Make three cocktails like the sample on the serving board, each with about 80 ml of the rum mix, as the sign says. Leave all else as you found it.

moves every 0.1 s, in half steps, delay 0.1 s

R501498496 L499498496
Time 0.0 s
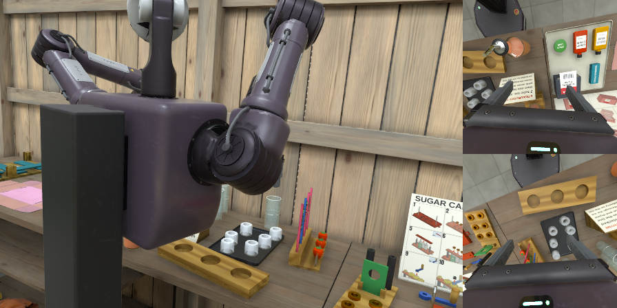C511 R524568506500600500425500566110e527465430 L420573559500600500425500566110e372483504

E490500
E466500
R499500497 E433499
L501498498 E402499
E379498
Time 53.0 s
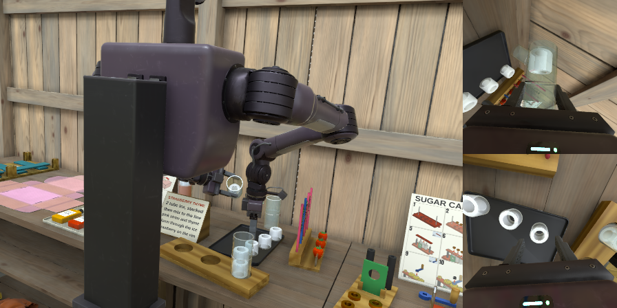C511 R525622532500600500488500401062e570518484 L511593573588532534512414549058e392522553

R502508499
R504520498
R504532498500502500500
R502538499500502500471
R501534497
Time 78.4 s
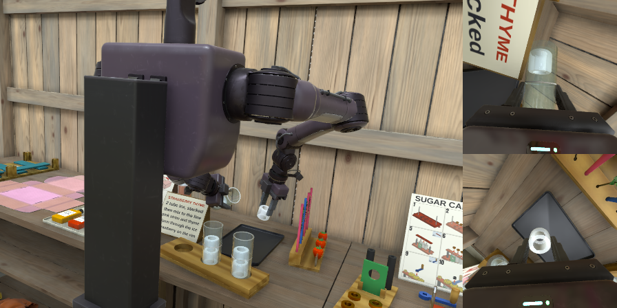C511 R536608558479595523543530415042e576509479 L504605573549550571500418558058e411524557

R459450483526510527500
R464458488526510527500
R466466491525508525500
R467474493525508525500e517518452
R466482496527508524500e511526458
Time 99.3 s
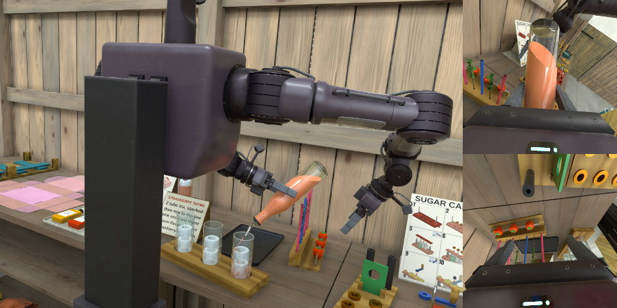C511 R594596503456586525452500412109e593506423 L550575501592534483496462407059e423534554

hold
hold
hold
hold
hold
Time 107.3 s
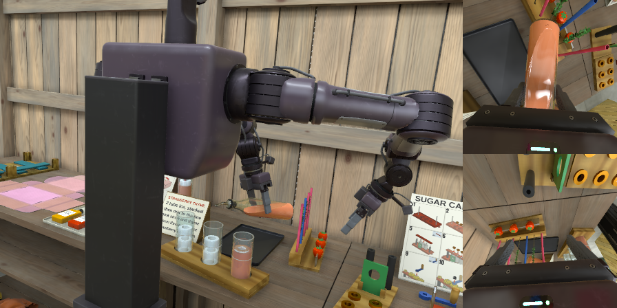C511 R594596503456586525452500412109e593506423 L531602529528596493556478420059e441518556

L502514517519496485500
L506468511520498473500
L504446507520500469500
L499444503520500469500
L497442499521500468500
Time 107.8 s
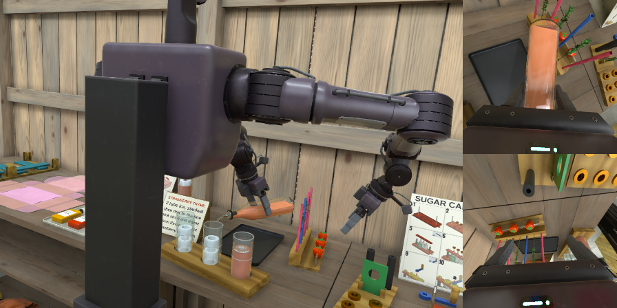C511 R593596503456586525452501412109e593506423 L532600533546588511554482418059e436520557

L493442495520500469500
L486444491520500469500e455484506
L482446487520502469500
L476452481519502472500
L472454479519500472500
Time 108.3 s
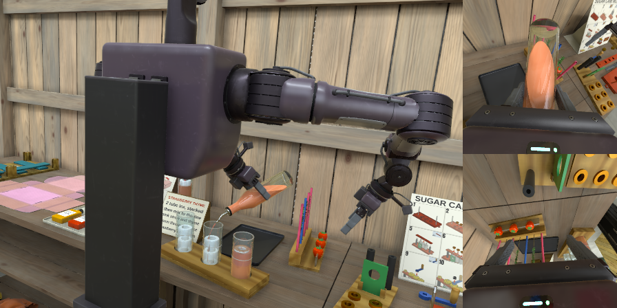C511 R594596503456586525452500412109e593506423 L530585531569567526549484414059e422517560

L474460478515500474500
L478468480513500477500
L481472481512500480500e544462501
L481474485509498484500e556470502
L484478491507498487500e546484498
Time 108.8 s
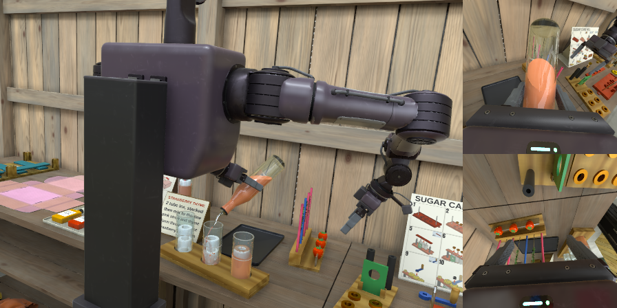C511 R593596503456586525452500412109e593506423 L523577525581548534545486412059e423509561

L488486495505500493500e529494498
L492492498e509500500
L495496498501498497500e501504497
hold
hold
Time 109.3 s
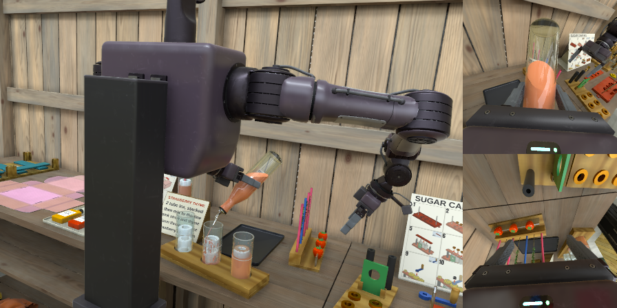C511 R593597503456586525452500412109e593506423 L521575525583543536546487412059e430506560

hold
hold
hold
hold
hold
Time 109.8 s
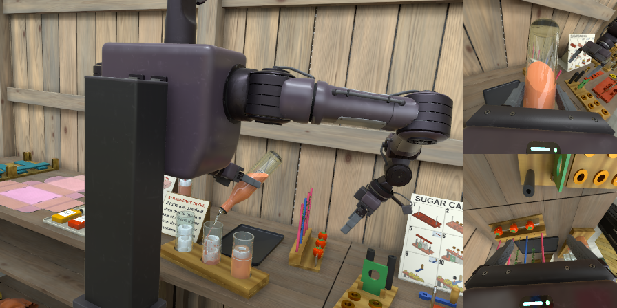C511 R594596503456586525452500412109e593506423 L522575525583543536546487412059e430507560

hold
hold
hold
hold
hold
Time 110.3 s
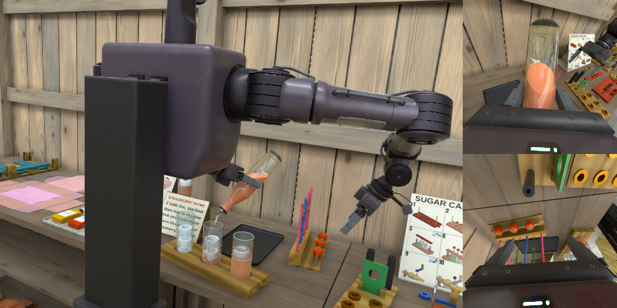C511 R594596503456586525452500412109e593506423 L522575525583543536546487412059e430507560

hold
hold
hold
hold
hold
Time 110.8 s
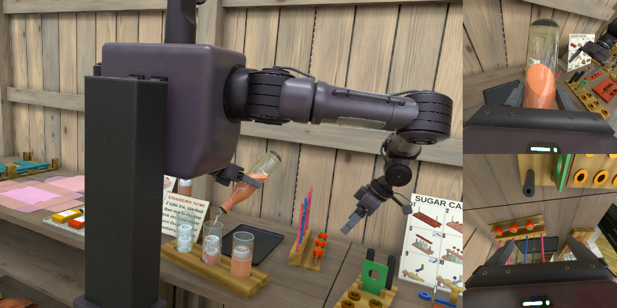C511 R594596503456586525452500412109e593506423 L522575525583543536546487412059e430507560

hold
hold
hold
hold
hold
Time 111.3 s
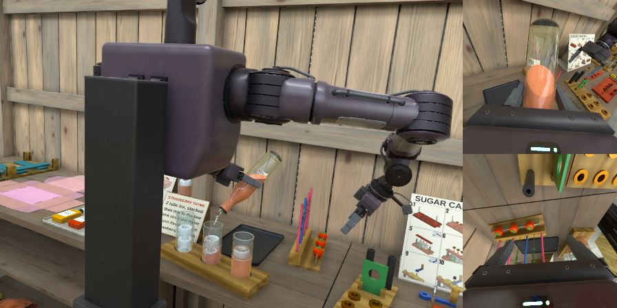C511 R594596503456586525452500412109e593506423 L522575525583543536546487412059e430507560

hold
hold
hold
hold
hold
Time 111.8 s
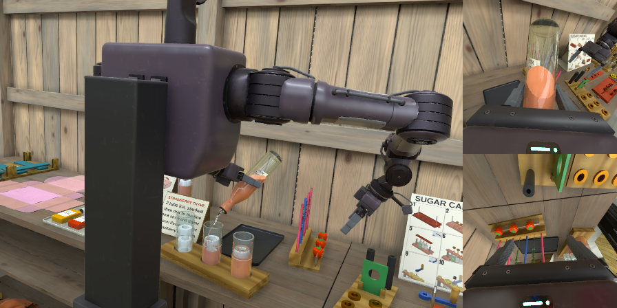C511 R594596503456586525452500412109e593506423 L522575525583543536546487412059e430507560

hold
hold
hold
hold
hold
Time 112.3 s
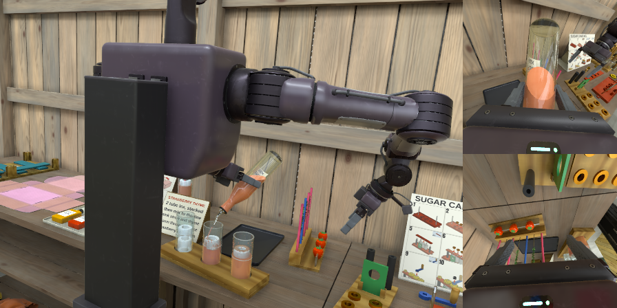C511 R594596503456586525452500412109e593506423 L522575525583543536546487412059e430507560

hold
hold
hold
hold
hold
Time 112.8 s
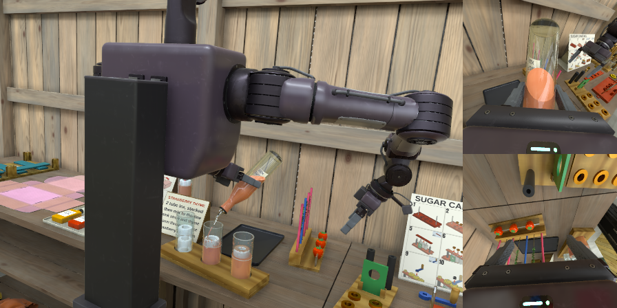C511 R594596503456586525452500412109e593506423 L522575525583543536546487412059e430507560

hold
hold
hold
hold
hold
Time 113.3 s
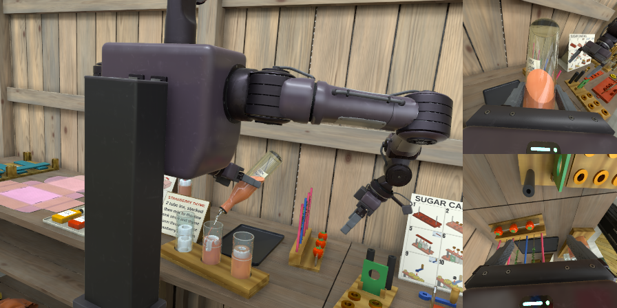C511 R594596503456586525452500412109e593506423 L522575525583543536546487412059e430507560

hold
hold
hold
hold
hold
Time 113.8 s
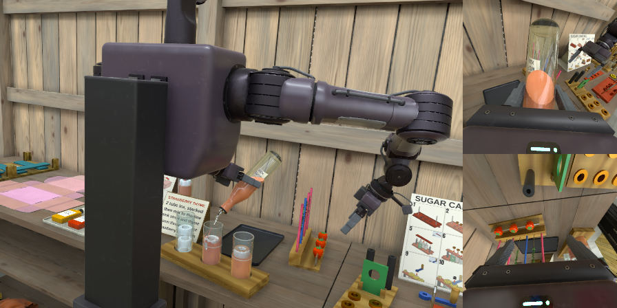C511 R594596503456586525452500412109e593506423 L522575525583543536546487412059e430507560

hold
hold
hold
hold
hold
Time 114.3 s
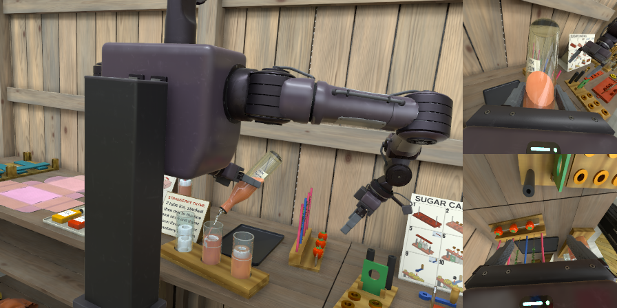C511 R594596503456586525452500412109e593506423 L522575525583543536546487412059e430507560

L494500497
hold
hold
hold
hold
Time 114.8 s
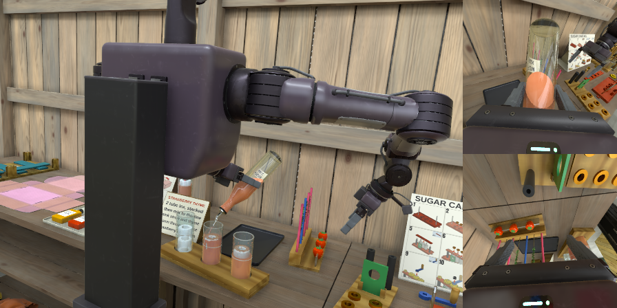C511 R594596503456586525452500412109e593506423 L522575525583543537546487412059e431507560

L504502498497502504500
L510510501493502508500e445516507
L513516507491502512500e428532501
L513522511490502515500e435544497
L512524518489500517500e458544493
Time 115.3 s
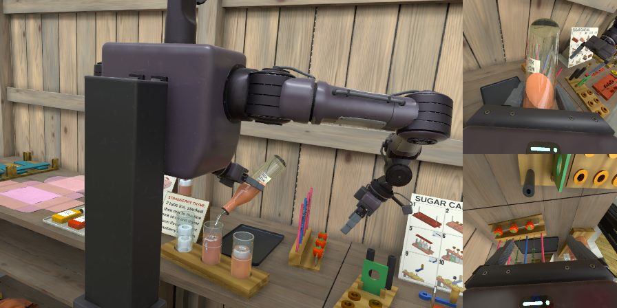C511 R594596503456586525452500412109e593506423 L525578526580550533546485412059e422510561

L518530520485500522500e486542492
L520536521483500527500
L519542519482500530500
L517546514482500530500
L509550509480500531500
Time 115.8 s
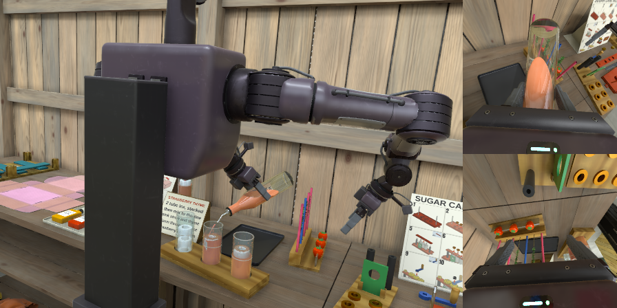C511 R594596503456586525452500412109e593506423 L531589532565572523549483415059e420521559

L505550504480500531500
L497550499480500531500
L494548497480500531500
L492546493479500529500
L488544491479500529500
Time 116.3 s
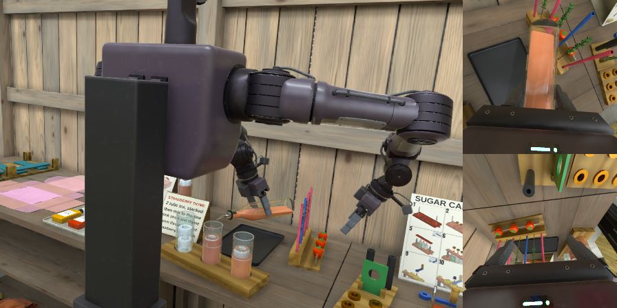C511 R594596503456586525452501412109e593506423 L532603532540592507555482418059e435524556

L470530503479500520500
L445506525479498502500
L425494545475494488500
L416494555472492481500
L420500555475492479500
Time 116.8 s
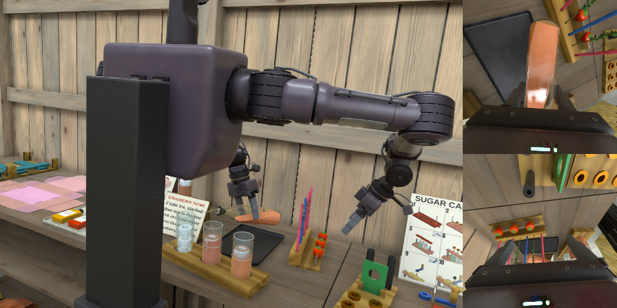C511 R594596503456586525452500412109e593506423 L520609538533593486558468425059e428526557

L434504554480492479500
L462492539492496477500
L492468523510498472500
L505450509520500469500
L505444504521500468500e442486486
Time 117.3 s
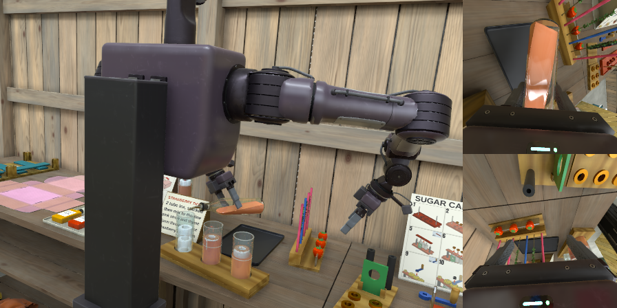C511 R594596503456586525452500412109e593506423 L509605549554582481551450430059e401527555

L499444503521500468500
L493444499520500469500
L488444495519500467500
L484444491520500466500
L481446485521500468500
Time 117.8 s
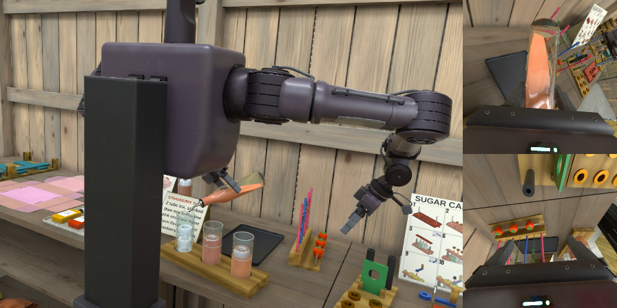C511 R593596503456586525452500412109e593506423 L508590549577564496536452420059e384524548

L476448481520500469500
L474454478518500470500
L472458479518500470500
L477464483516500475500
L483476489510500485500
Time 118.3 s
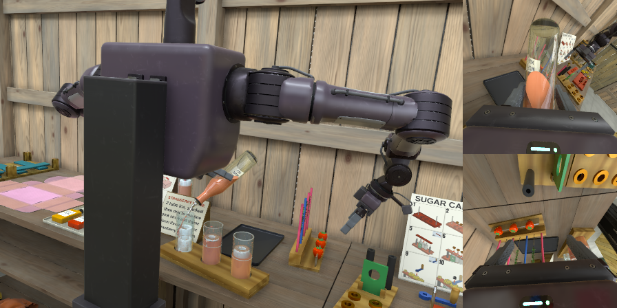C511 R593596503456586525452500412109e593506423 L501578544592540506523460411059e369520538

L490486494505500493500
hold
L499496498499500498500
hold
hold
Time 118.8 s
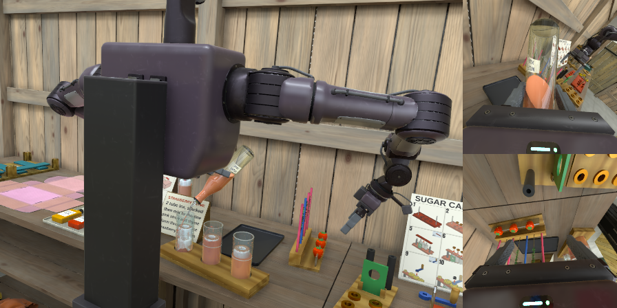C511 R593596503456586525452500412109e593506423 L500575543594534507521462410059e366519536

hold
hold
L499498498
hold
L499498498
